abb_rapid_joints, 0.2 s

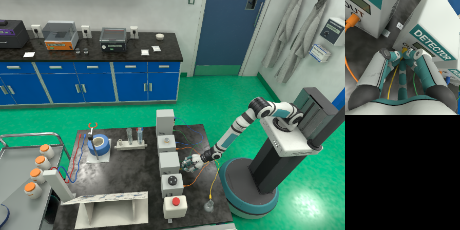R joints -14 60 97 23 -28 97, 762 131 64, 77 0 -63, -20 -95 -24, 12, tips 0 -14 146, 13 -4 145, 8 12 145, -8 12 146, -14 -5 146. Torso joints 727. Base. Camera 1030 849 1330, -14 -69 -71, -99 12 8
MoveAbsJ [-14.2,59.5,96.9,23.2,-28.3,96.8], vmax, fine, tool0;
g_MoveTo 12.0;
Set_thumb [0.0,-13.8,145.8];
Set_index [13.3,-3.7,145.5];
Set_middle [8.3,11.6,145.2];
Set_ring [-7.8,11.5,145.8];
Set_little [-13.7,-4.9,145.8];
Set_torso [727.1];
Set_base [0.0,0.0,0.0];

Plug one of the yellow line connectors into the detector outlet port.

MoveAbsJ [-12.8,56.4,101.9,8.1,-28.3,104.6], vmax, fine, tool0;
g_MoveTo 24.5;
Set_thumb [0.0,-20.0,146.4];
Set_index [19.3,-5.9,146.3];
Set_middle [12.0,16.6,146.0];
Set_ring [-11.7,16.1,146.0];
Set_little [-19.4,-6.1,146.1];
Set_base [-0.1,0.0,0.0];
